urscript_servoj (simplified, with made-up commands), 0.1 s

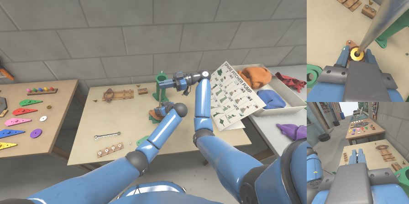R joints 12 32 87 88 -105 -62, 589 -108 327, 0 99 -16, 100 0 0, 7. L joints -47 33 69 -44 -89 72, 590 -105 118, 62 35 -70, 49 -87 0, 50. Torso joints 586. Base. Camera 106 -9 786, 63 -7 -78, -11 -99 0
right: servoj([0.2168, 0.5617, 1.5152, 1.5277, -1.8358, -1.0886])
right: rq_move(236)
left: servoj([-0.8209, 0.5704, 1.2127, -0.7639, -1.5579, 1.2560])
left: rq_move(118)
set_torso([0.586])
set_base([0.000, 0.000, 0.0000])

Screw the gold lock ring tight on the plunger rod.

right: servoj([0.2170, 0.5637, 1.5169, 1.5204, -1.8395, -1.0897])
right: rq_move(255)
left: servoj([-0.8197, 0.5733, 1.2084, -0.7615, -1.5628, 1.2563])
left: rq_move(135)
set_base([0.000, 0.000, -0.0003])
